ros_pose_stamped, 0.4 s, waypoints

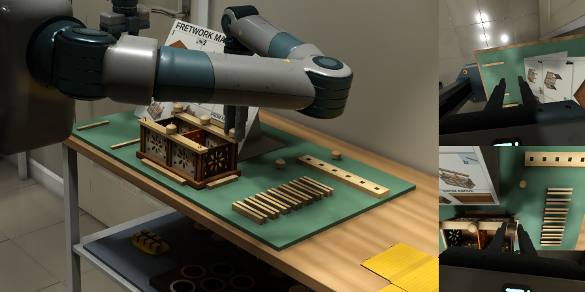R 526 -157 127, 0 0 -100, -14 -99 0, 31. L 516 265 165, 0 0 -100, 100 -1 0, 36. Camera -596 -1293 747, 64 67 -38, 74 -67 5
right_pose: {position: {x: 0.5262, y: -0.1569, z: 0.1272}, orientation: {x: 0.997, y: -0.072, z: -0.001, w: 0.002}}
right_gripper: {position: 0.0309}
left_pose: {position: {x: 0.5161, y: 0.2646, z: 0.1649}, orientation: {x: 0.709, y: 0.705, z: -0.001, w: 0.002}}
left_gripper: {position: 0.0358}

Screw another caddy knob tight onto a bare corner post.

right_pose: {position: {x: 0.5266, y: -0.1578, z: 0.1285}, orientation: {x: 0.919, y: 0.394, z: 0.001, w: 0.002}}
left_pose: {position: {x: 0.5161, y: 0.2646, z: 0.1648}, orientation: {x: 0.709, y: 0.705, z: -0.001, w: 0.002}}
